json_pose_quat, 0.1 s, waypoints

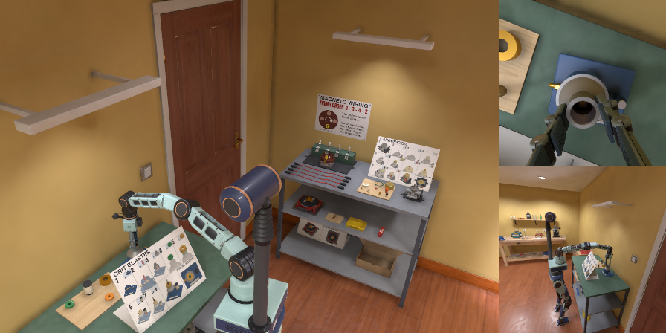R 710 -167 954, 3 -1 -100, 42 -91 2, 42. Base. Camera -415 1130 2307, 32 -82 -48, -93 -37 1
{"arm": {"position": [0.710, -0.167, 0.954], "rotation": [0.009, 0.976, 0.217, 0.013], "gripper": 0.042}, "base": [0.000, 0.000, 0.000]}

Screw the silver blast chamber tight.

{"arm": {"position": [0.710, -0.167, 0.953], "rotation": [0.003, 1.000, -0.021, 0.015], "gripper": 0.033}}
